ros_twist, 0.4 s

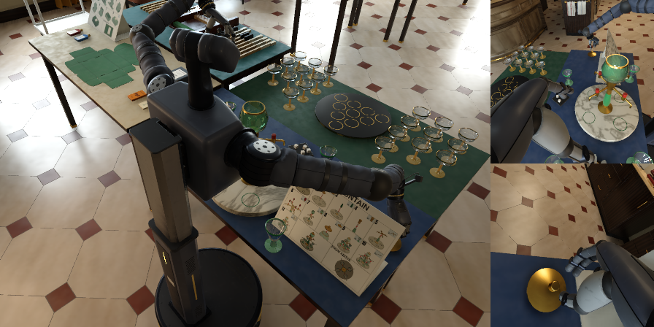R 515 -521 93, 0 0 -100, -49 -87 0, 32, tips 14 23 125, 24 70 125, 6 70 126, -10 40 66, -21 39 60. L 430 391 521, -42 -27 -87, -54 84 0, 96, tips 15 10 123, 24 -104 125, 6 -104 125, -10 -40 66, -21 -39 59. Base. Camera -444 -698 1193, 50 52 -70, 73 -68 2

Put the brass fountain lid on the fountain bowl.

right_twist: {linear: {x: 0.003, y: 0.000, z: -0.037}, angular: {x: 0.00, y: 0.00, z: 0.00}}
right_gripper: {position: 0.033}
right_thumb: {thumb_x: 0.000, thumb_y: 0.000, thumb_z: 0.000}
right_index: {index_x: 0.000, index_y: 0.000, index_z: 0.000}
right_middle: {middle_x: 0.000, middle_y: 0.000, middle_z: 0.000}
right_ring: {ring_x: 0.000, ring_y: 0.000, ring_z: 0.000}
right_little: {little_x: 0.000, little_y: 0.000, little_z: 0.000}
left_twist: {linear: {x: 0.000, y: 0.000, z: 0.000}, angular: {x: 0.00, y: 0.00, z: 0.00}}
left_gripper: {position: 0.095}
left_thumb: {thumb_x: 0.000, thumb_y: 0.000, thumb_z: 0.000}
left_index: {index_x: 0.000, index_y: 0.000, index_z: 0.000}
left_middle: {middle_x: 0.000, middle_y: 0.000, middle_z: 0.000}
left_ring: {ring_x: 0.000, ring_y: 0.000, ring_z: 0.000}
left_little: {little_x: 0.000, little_y: 0.000, little_z: 0.000}
cmd_vel: {linear: {x: 0.000, y: 0.000}, angular: {z: 0.000}}
